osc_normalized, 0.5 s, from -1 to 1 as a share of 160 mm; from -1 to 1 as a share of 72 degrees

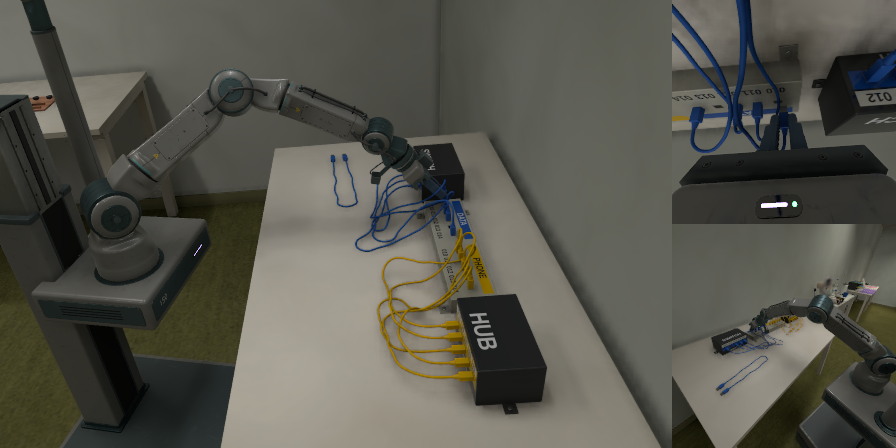R 785 296 78, 66 15 -74, -22 98 0, 13. Base. Camera 848 -990 816, -22 81 -54, 98 20 -8

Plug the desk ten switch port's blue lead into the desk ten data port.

[0.008, -0.037, 0.007, 0.000, 0.000, 0.000, 1.00, 0.000, 0.000, 0.000]
